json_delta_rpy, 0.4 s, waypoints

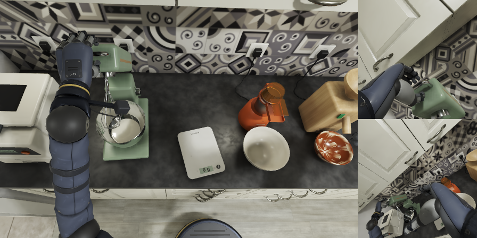R 333 -43 598, 29 93 -23, 93 -33 -15, 96, tips 15 -12 123, 21 106 124, 4 106 125, -13 107 122, -28 104 102. L 644 468 495, 79 6 -61, -61 -4 -79, 33, tips 15 -23 124, 21 -72 125, 4 -70 125, -12 -71 121, -27 -74 109. Camera 258 268 895, 45 -4 -89, 0 -100 4

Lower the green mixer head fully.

{"right": {"position": {"x": -0.9, "y": -0.2, "z": 0.2}}, "left": {"position": {"x": 1.2, "y": -0.6, "z": -1.5}, "rotation": {"roll": 0.0, "pitch": -0.1, "yaw": 0.0}, "grip": 0.22, "thumb": {"thumb_x": 0.0, "thumb_y": -4.0, "thumb_z": 0.0}, "index": {"index_x": 0.0, "index_y": 7.9, "index_z": 0.9}, "middle": {"middle_x": 0.0, "middle_y": 8.4, "middle_z": 0.0}, "ring": {"ring_x": 0.0, "ring_y": 8.4, "ring_z": 0.0}, "little": {"little_x": 0.0, "little_y": 7.9, "little_z": 0.0}}}
